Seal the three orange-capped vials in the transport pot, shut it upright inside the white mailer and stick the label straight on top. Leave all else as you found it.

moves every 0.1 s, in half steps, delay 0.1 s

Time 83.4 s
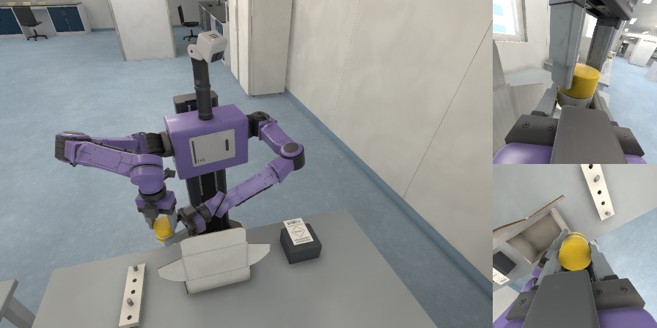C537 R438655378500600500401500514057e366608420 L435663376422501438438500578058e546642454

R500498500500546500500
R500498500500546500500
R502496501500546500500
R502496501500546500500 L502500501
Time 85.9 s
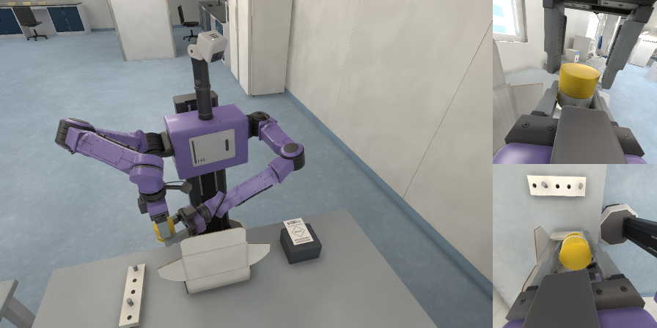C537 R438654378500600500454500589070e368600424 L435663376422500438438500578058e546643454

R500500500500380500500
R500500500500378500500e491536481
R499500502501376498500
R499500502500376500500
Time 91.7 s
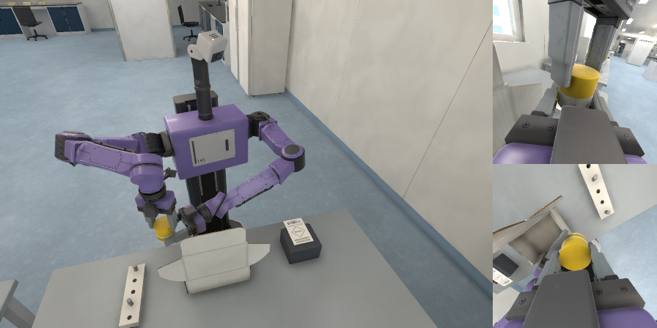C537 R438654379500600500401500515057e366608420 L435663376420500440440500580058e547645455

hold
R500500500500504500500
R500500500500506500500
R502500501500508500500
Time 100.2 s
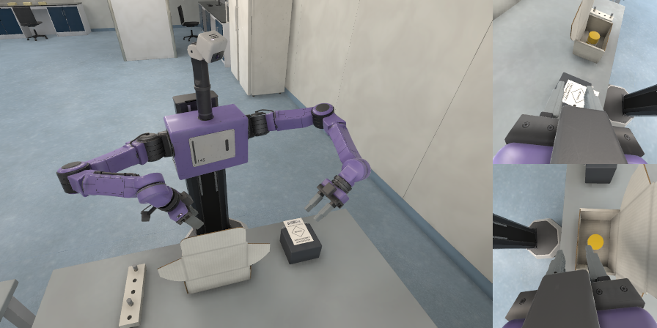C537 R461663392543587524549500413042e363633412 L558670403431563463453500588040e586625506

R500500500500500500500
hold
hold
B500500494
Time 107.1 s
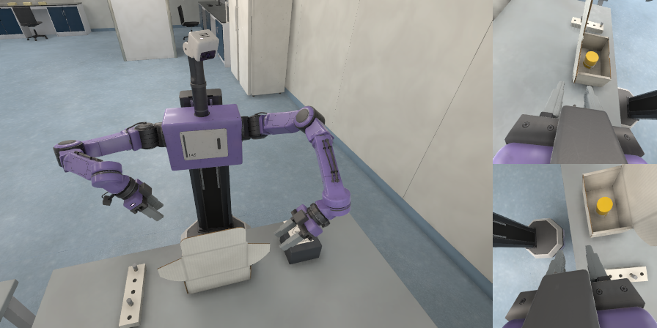C537 R428662400548587513526500403042e341633444 L527670376425563480475500597040e561611467

R519502386e573498443
R519500386e583502442
R517500385
R517500385
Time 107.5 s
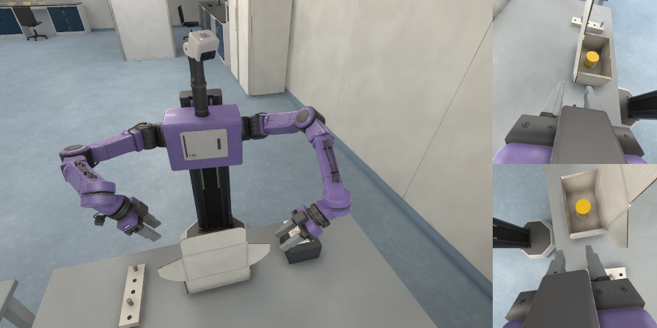C537 R432663378548587514526501403042e354632434 L527670376425563480475500597040e561611467

R518502387498502499500
R516502394
R512500424
R508500458497502501500
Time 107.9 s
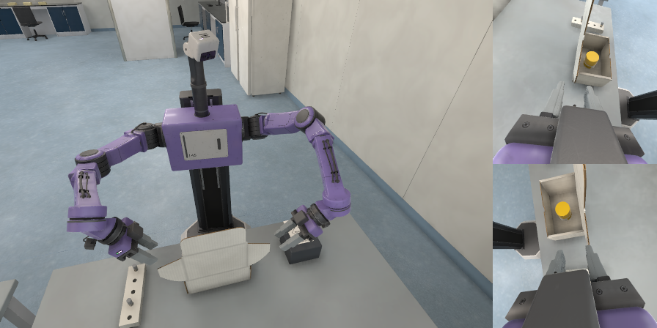C537 R435663358549586514526501403042e373631425 L527670376425563480475500597040e561611467

R503500488
hold
hold
hold
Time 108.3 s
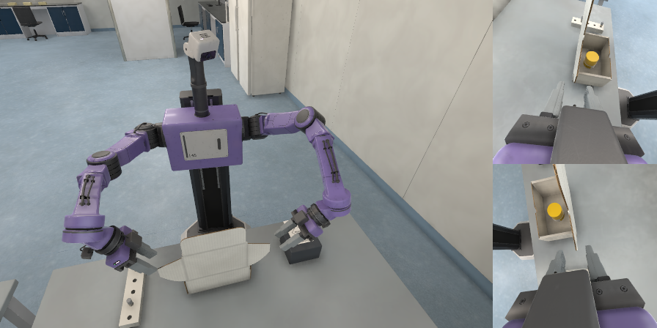C537 R436663353549586513525500403042e381630423 L527670376425563480475500597040e561611467

hold
hold
hold
R514522504 L479518497
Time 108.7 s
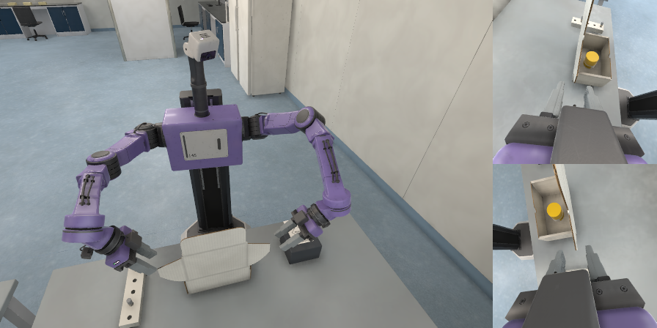C537 R436663353548587513525500403042e381630424 L527670376425563480475500597040e561611467

R528546507 L460534493
R539566509 L444550488e477506475
R537566508 L445548486
R525546505e500526496 L462532489
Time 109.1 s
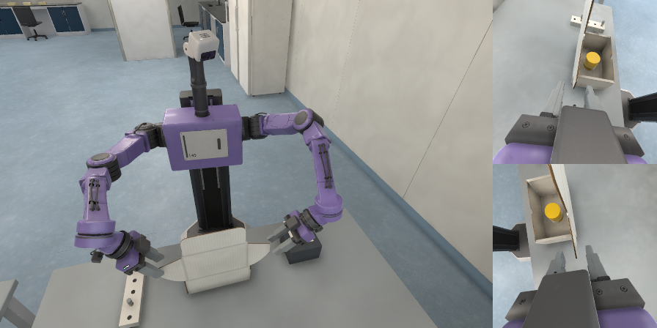C537 R440670354548587513525500403042e380633423 L520676375425563481475500597040e559612464

hold
R503504502
hold
hold
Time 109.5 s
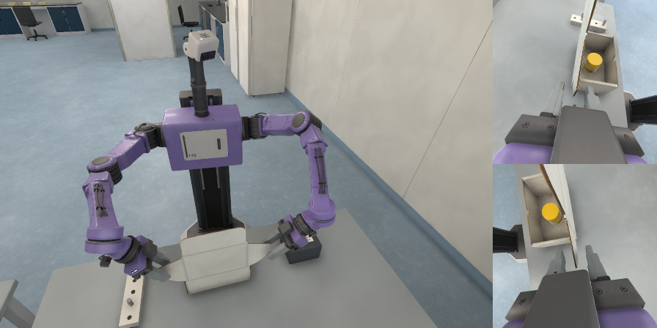C537 R443675354548587513525500403042e380636423 L517679374425563481475500597040e557613462

R498500499500500500460 L500500500501500498460
hold
hold
hold
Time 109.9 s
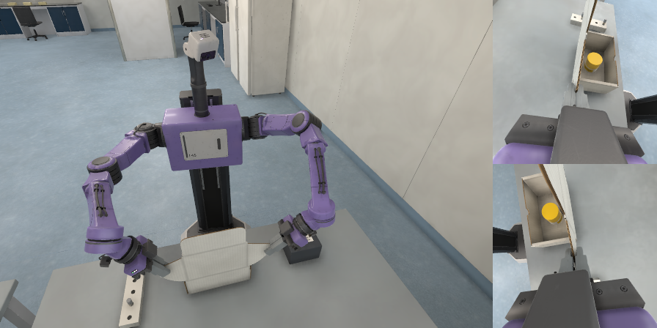C537 R443675354548587513525500403006e380636423 L517679374425563481475500597002e556613462

hold
hold
R498498511500520500500 L496498511500478500500
R498498520500542500500 L491498520500458500500
R498498531500558500500 L486498531500442500500
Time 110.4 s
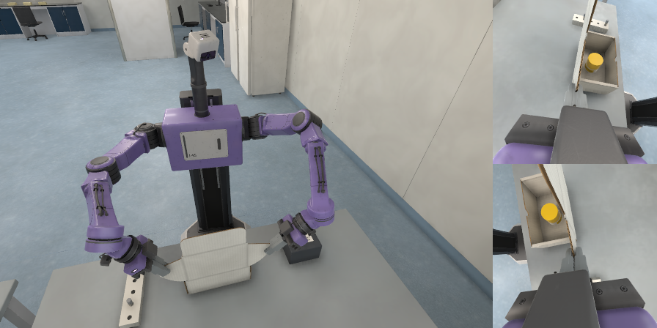C537 R443675355549587510519500402006e379636423 L517679374426563476469500595002e557612463

R500498532498562499500 L481498533500438500500
R503500530501562498500e428486532 L480500530500438500500
R507500527501562498500e443482529 L478500526500438500500
R512500528501562498500e458482524 L474500524502438501500
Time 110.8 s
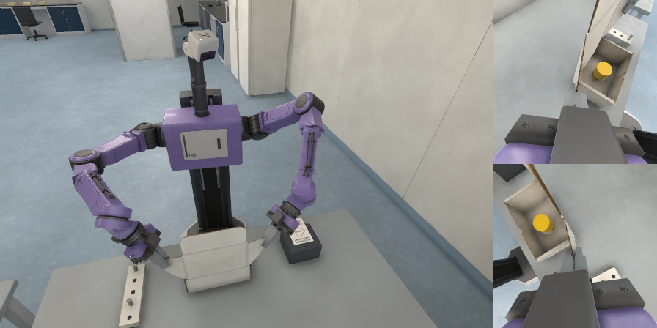C537 R442675360549587491482500402006e363633429 L514679379441563450436501577002e560601476

R512500528500562500500 L471500522500438500500
R513500529498562499500 L467502520497438501500
R516500528495564497500 L466504519496440500500
R519502527493564496500e495464513 L467504517493440500500
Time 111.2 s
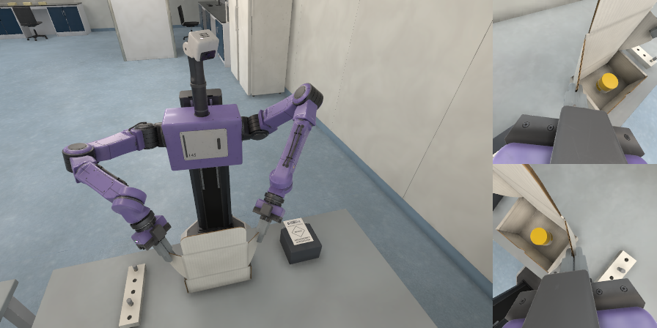C537 R444675365542586473446499416006e356628433 L509679383465563431411501546002e560595482

R521504527491564495500e505466508 L466504515491440499500
R521504524490562494500 L463506511488440500500e462506445
R521506524488562493500 L460508509486440501500
R520508521487560490500 L461510507483442502500
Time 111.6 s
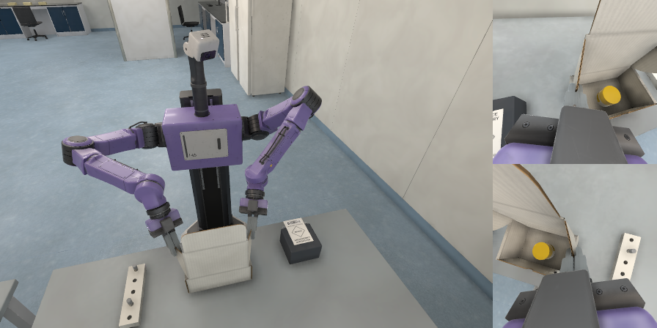C537 R447675369532584456421498438006e356622435 L505680386490559420401503515002e557596477

R522510522484558488500 L462512505478444501500
R516516521478548487500e533482491 L468516507472454500500
R510520522469536486500e524496491 L472522509464466498500
R503526523462522485500e505514491 L480528511459482495500
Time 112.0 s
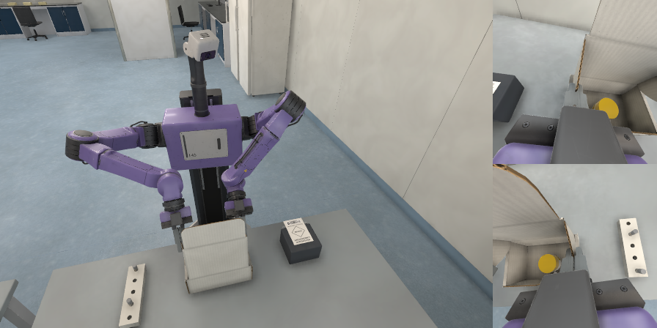C537 R451678373518575437404500472006e363616434 L499682387521547414403501477002e540595464

R498530522459510487500 L486532512457492491500
R495532520456500488500 L493532512457500486500
R494532518458496489500 L496532511460504486500
R496522514470496492500 L496522507473504491500
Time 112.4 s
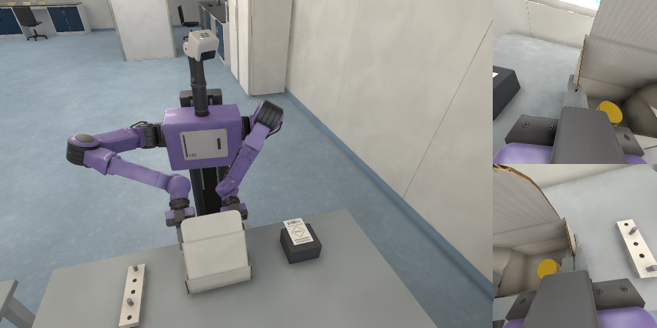C537 R450682377519555419403501477005e363619432 L497688390527522406404499472002e521600455

L496512502487502495500
hold
hold
hold
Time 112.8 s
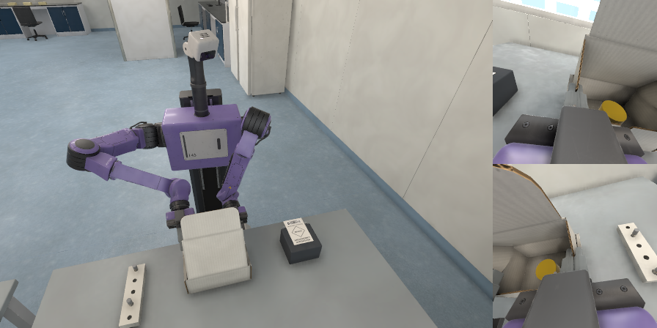C537 R450684379522547414403501476005e362623431 L497690390526512404404499474002e510604451

hold
R498500499500500500511
hold
hold
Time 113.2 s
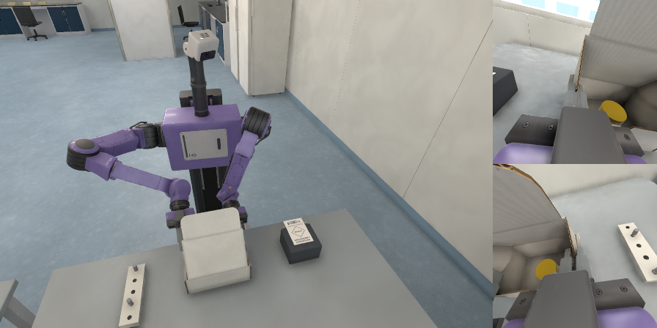C537 R450684379522547414403501476010e362623431 L497690390526512404404499474002e510604451

hold
R498498503
R493486524
R490470548502498501511
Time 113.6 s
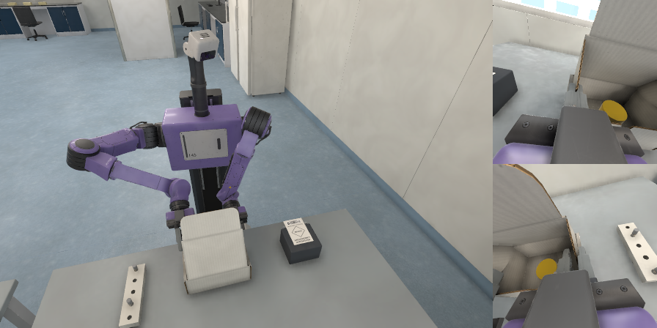C537 R450684379522547414403501476016e362623431 L496690390526513404403499474002e510604452

R502446564506490506500
R517426566509482512519
R537408563514472520500e487438534
R550398557518464525517e495434536
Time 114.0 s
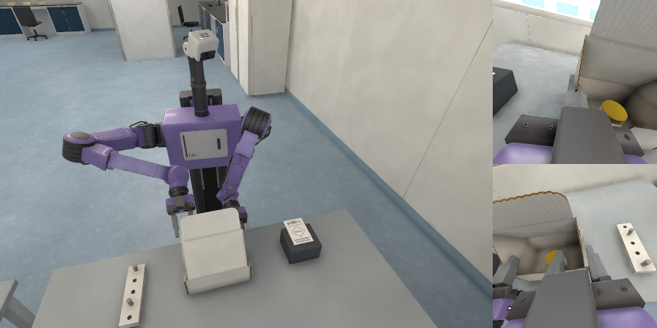C537 R451675389525551418405498470044e359618435 L496690390526513404404499474002e510604452

R558392548522456529500e499436537
R557392533524448535509e508444530
R550402502526442539500e515466514
R539418465527438541500e526490492
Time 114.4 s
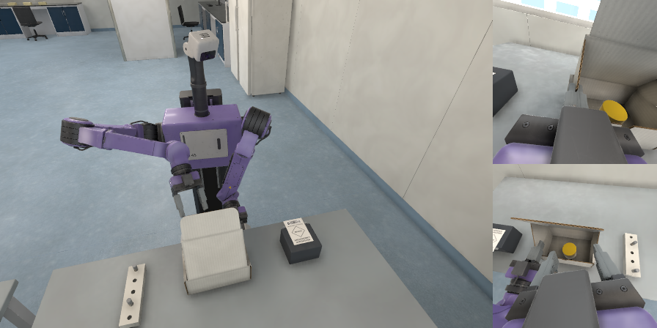C537 R460657397534566433418486445070e358607441 L496690390526513404403500474002e510604452

R524442424527436541500e539512469
R511464398524436542500e557524455
R504482386521438543500e576528450
R504492395519438543500e598524451
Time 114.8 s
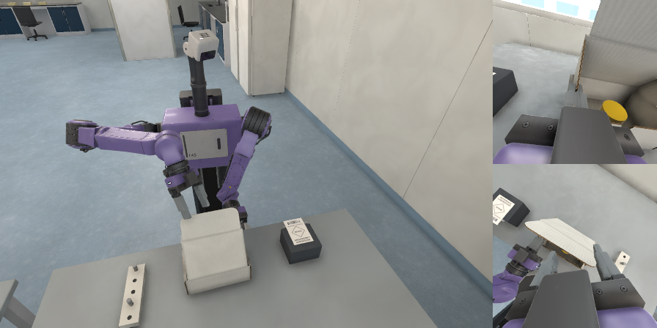C537 R464647384535584458448480417070e364607437 L496690390526513404404500474002e510604452

R512502424515436546500e613520458
R523512453512434547500
R529520478508436549500
R530524492507438548500
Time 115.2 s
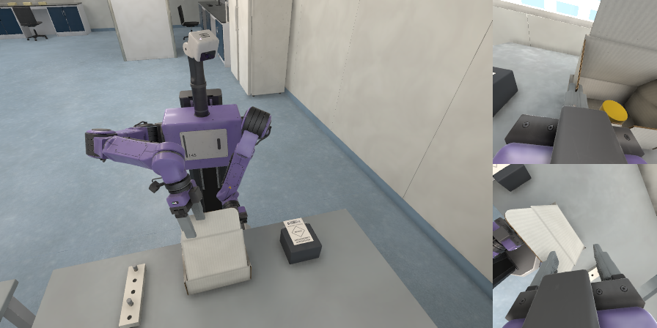C537 R465647372524594477484481403070e383611429 L496690390526513404404500474002e510604452

R522530513504450540500
R510536531503462530500
R496544546
R488550551500492507500e459508495
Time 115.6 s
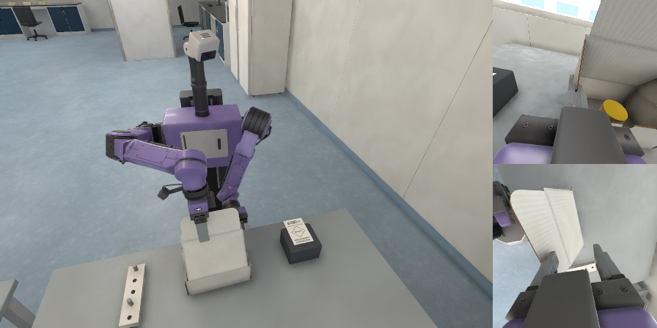C537 R470653374505599487523486404070e399613428 L497690390526513404404500474002e510604452

R487558546e452518490
R490566536502500501505e462524489
R496574519508500502500
R499574502516500505500
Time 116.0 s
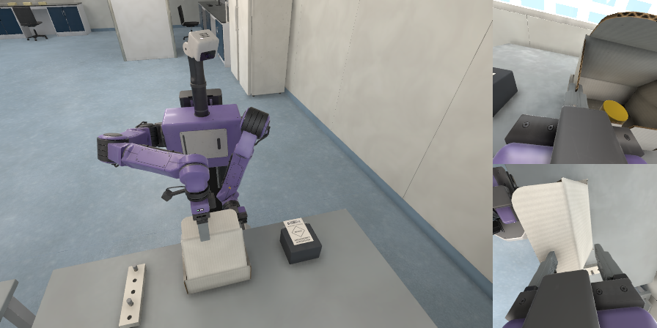C537 R468663381503599487525486404074e392615427 L496690390526511404403500474002e509604451

R502570492528500507500
R504560486536500510494
R504550486541500510500
R504542486536500510476
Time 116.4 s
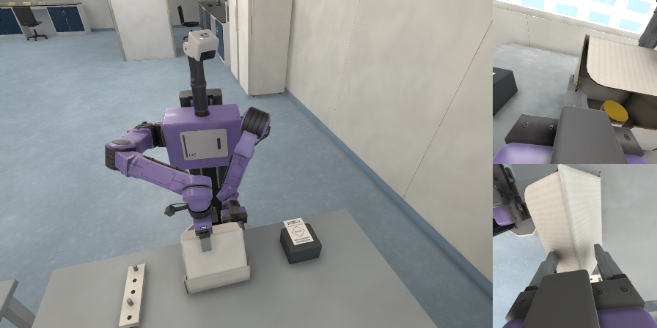C537 R468674380499600504525504403068e397620425 L496690390526512404404500474002e510604451

R505532484511500502500
R505532484486500496500
R503526488478500494497
hold
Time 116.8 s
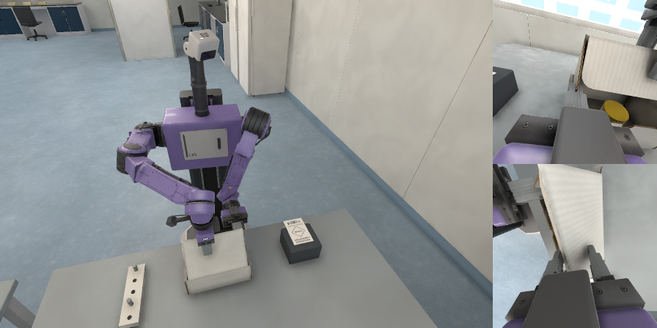C537 R469677378497599511525511404049e405624425 L497690391526512404404500474002e510604451

hold
hold
hold
L498498499499500502514
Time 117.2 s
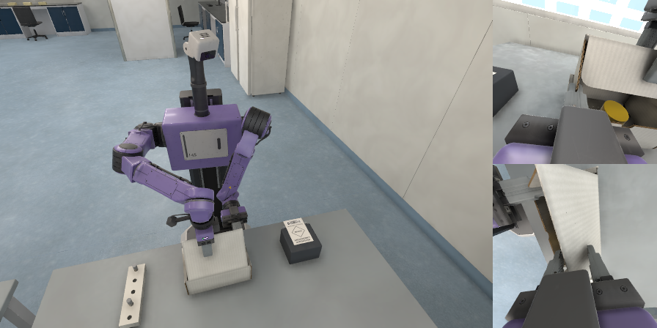C537 R469678377499600504526504403047e402624425 L497690390526513404404500473002e510604451

hold
hold
hold
L501502503
L495498525
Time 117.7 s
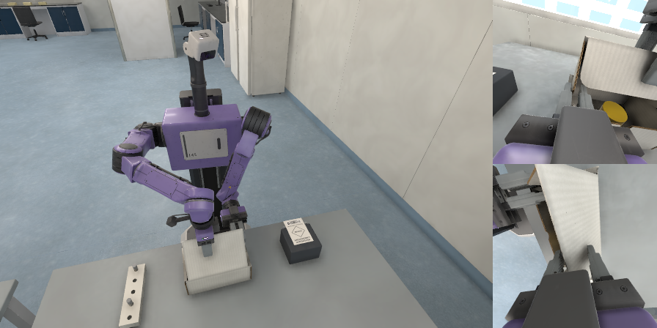C537 R469678377499600504526504403047e402624425 L496689390526513404404499473016e510604451

L487494550
L485490572499502502500
R498508499498500499500e496510495 L495490571496506507508
R497516505486502496500e464506495 L536492537490516524500
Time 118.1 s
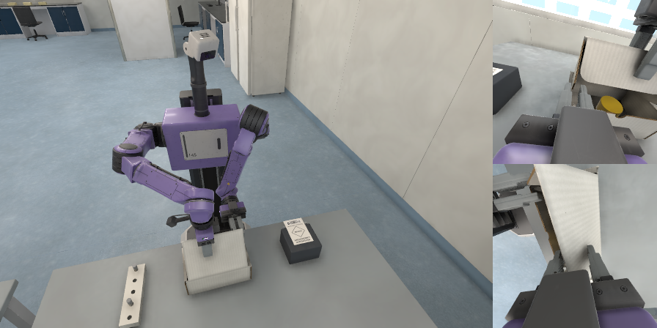C537 R469679377499600504526505403047e402624425 L495689397526513404403498474016e507602453

R496524511472502493500e435496496 L579496500484526544513
R494530515461502491500 L613498478484532558500
R495532516458500489500 L621500483491534562500
R495532516458500489500 L623500500505532563500
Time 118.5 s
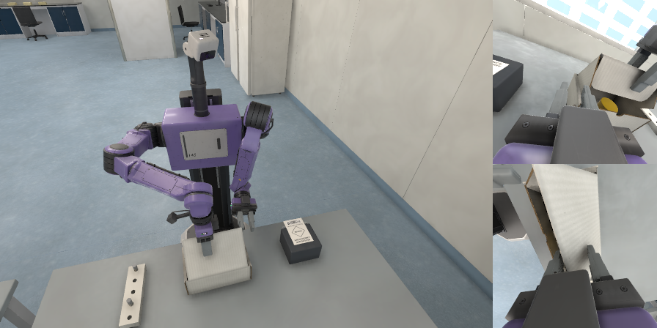C537 R468680378502600494525493403047e394623424 L502687401514509401403481485029e514600454

R495532516460500488504 L619500519518532564500
R495530513466500491500e460500504 L617500538526530566500
R496528511470500492503e468504502 L612498554532528568500
R496528511476500493500e478506501 L605494571531526569500
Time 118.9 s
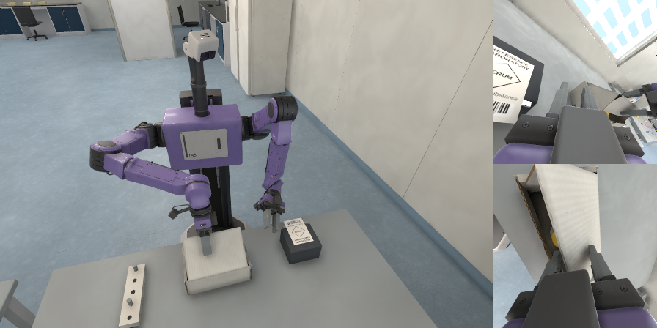C537 R468686381509594466524465409052e384621425 L526687403487515402419441502029e536595462

R496526511482500494500e486504501 L595486579527524572500
R497518510503500499500e498504499 L588480587521520575500
R498508508522502506500e514506496 L585476592516518579500
R499502506538502511500 L583472595513518580500
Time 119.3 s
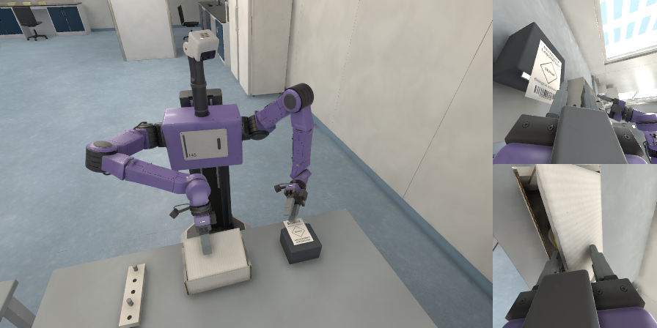C537 R467690383512589455523454414056e381622425 L544685416465521409451413499029e550592476

R499502506542500511508 L577474590511518576500
R497502510542500511500 L554480562508512553500
R497504512542500511512
R497502512539500509500 L505494503
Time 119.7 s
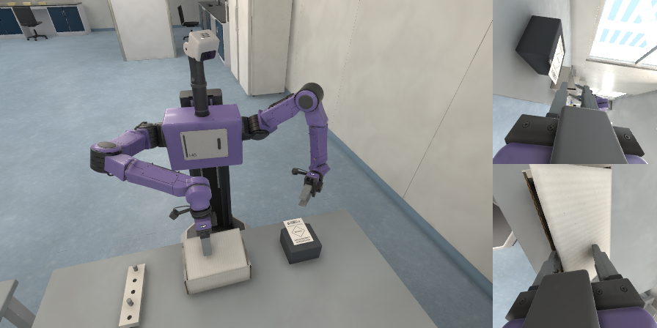C537 R467689384506597476525475406065e385623425 L557681432450509414493400494029e563596486

R497504512537500508500
R497512510531500507500
R498518508524500507500
R499524506516502505500
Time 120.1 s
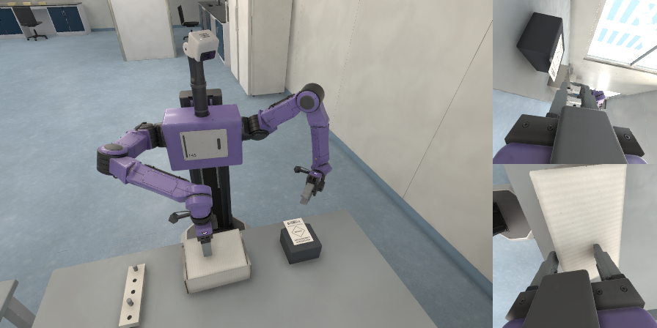C537 R466689386501600497526497403070e391624424 L558681432449508414496400493029e563596486

R498528503e511524493
R499526502506502501500
R500524500
R500518500 L500500500
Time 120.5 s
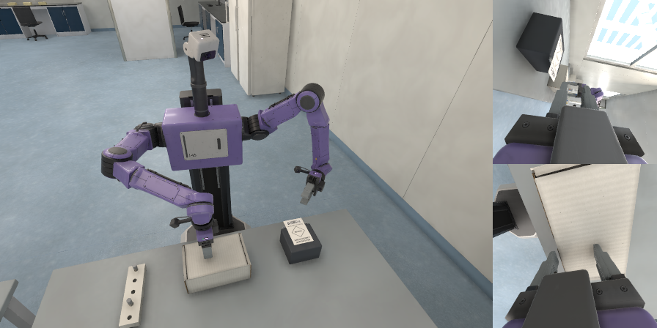C537 R466693387499600504525504403070e393627423 L558681432449507414496400494029e563596486

hold
hold
hold
hold
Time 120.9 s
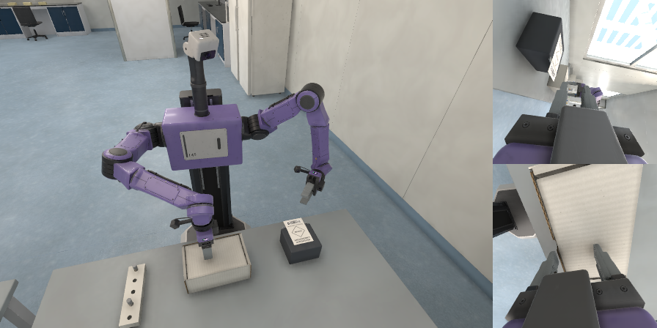C537 R466694387499600504525504403069e393628423 L558681433449507414496400494029e563596486

hold
L502502497
hold
hold
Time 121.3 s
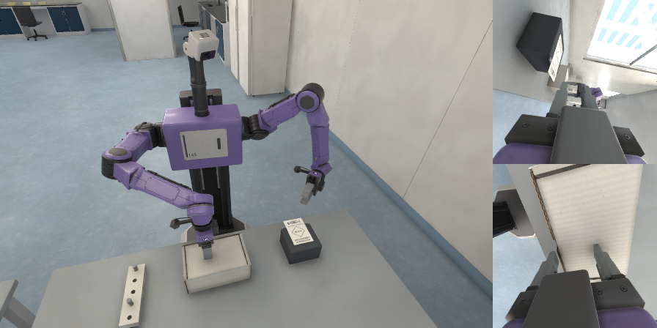C537 R466694387499600504525504403069e393628423 L558681433449507414496400494029e563596486

hold
R498484499 L499500497
R498460499504504500474
R496446491509522496500
R494450483514542492460
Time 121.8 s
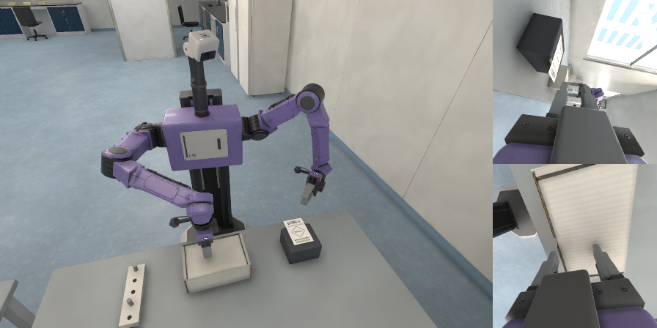C537 R466691387499600505524505403052e393626423 L558681432449507414496400494029e563596486

R490468473518560490473e492496502
R490482469520568486478e490506497
R490492466522572487500e485510498
R490496466523574485495e483510497
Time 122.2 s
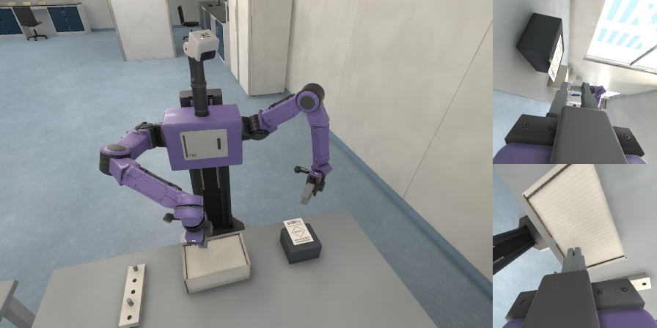C537 R465685383507599513495513401002e392624424 L558681432449507414496400494029e563596486

R490496466522574487500e482508499
R490496466520574486500e478506498
R491494464520574486500e478504498 L500500500
R490494462520574486500e472508500
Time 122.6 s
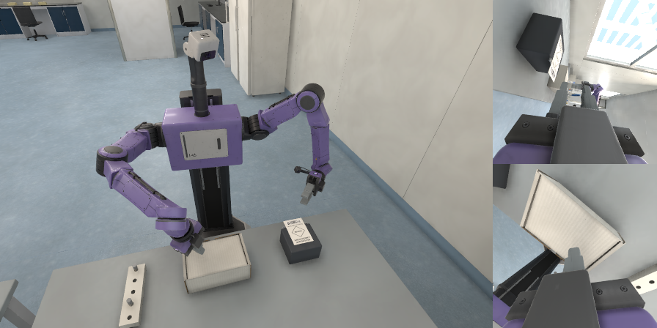C537 R463684377525595519450529418000e389626424 L558681432449507414496400494029e563596486

R490494462522572487500e477506500
R490494462522572487500e473504503
R491494460520572486500
R492494463520570486500
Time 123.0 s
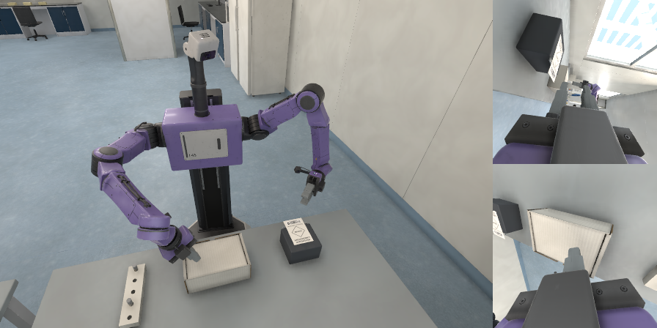C537 R461683370540590517424543452000e385627424 L558681432449507414496400494029e563596486

R492496474513548489500
R495498488508524495500
R499500497
hold
